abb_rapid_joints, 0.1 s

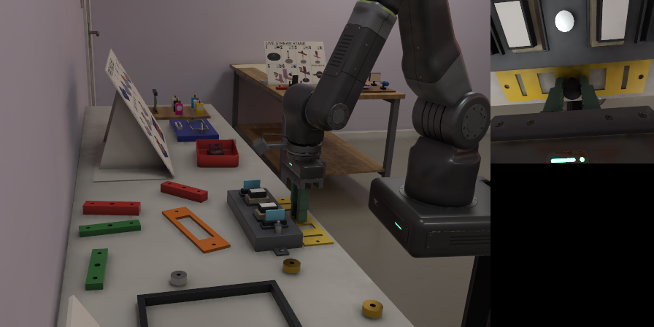R joints -21 36 117 0 27 13, 390 57 17, 0 0 -100, 13 -99 0, 23. Torso joints 478. Base. Camera 644 994 443, -14 -94 -32, -99 13 4
MoveAbsJ [-20.8,36.0,117.4,0.4,26.8,13.1], vmax, fine, tool0;
g_MoveTo 22.7;
Set_torso [477.7];
Set_base [0.0,0.0,0.0];

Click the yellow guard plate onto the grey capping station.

MoveAbsJ [-20.8,32.6,116.8,0.4,30.7,13.2], vmax, fine, tool0;
g_MoveTo 0.0;
Set_base [0.0,0.1,0.0];
